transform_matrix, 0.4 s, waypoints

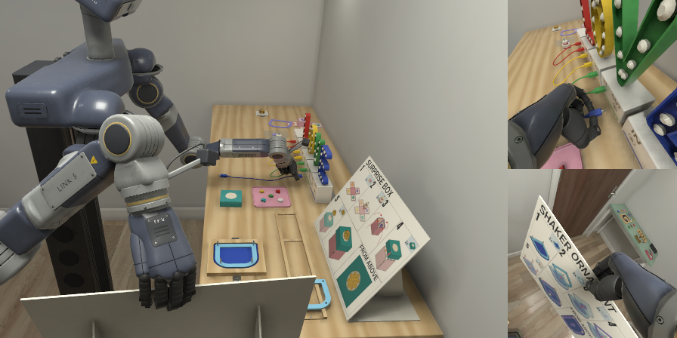R 265 -568 1222, -5 9 -99, 46 -88 -11, 0, tips 18 46 123, 20 59 125, 3 53 124, -11 47 119, -28 54 110. L 625 360 890, 45 -4 -89, 2 -100 5, 2, tips 18 -34 106, 20 -57 108, 7 -45 62, -10 -43 55, -22 -42 51. Base. Camera 338 -1001 1667, 7 88 -47, 100 -6 4
right matrix: 0.886 0.461 -0.051 0.265 0.463 -0.881 0.094 -0.568 -0.002 -0.107 -0.994 1.222; gripper: 0.000; thumb: 0.018 0.046 0.123; index: 0.020 0.059 0.125; middle: 0.003 0.053 0.124; ring: -0.011 0.047 0.119; little: -0.028 0.054 0.110
left matrix: 0.892 0.017 0.452 0.625 0.040 -0.998 -0.041 0.360 0.451 0.055 -0.891 0.890; gripper: 0.002; thumb: 0.018 -0.034 0.106; index: 0.020 -0.057 0.108; middle: 0.007 -0.045 0.062; ring: -0.010 -0.043 0.055; little: -0.022 -0.042 0.051
base: 0.000 0.000 0.000

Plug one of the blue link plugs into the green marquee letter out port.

right matrix: 0.886 0.461 -0.051 0.266 0.464 -0.881 0.094 -0.568 -0.002 -0.107 -0.994 1.222; thumb: 0.011 0.076 0.104; index: 0.019 0.033 0.112; middle: 0.004 0.044 0.120; ring: -0.011 0.043 0.117; little: -0.027 0.053 0.110
left matrix: 0.891 0.035 0.452 0.642 0.055 -0.998 -0.032 0.360 0.450 0.054 -0.892 0.890; gripper: 0.000; thumb: 0.019 -0.040 0.103; index: 0.020 -0.050 0.103; ring: -0.011 -0.043 0.056
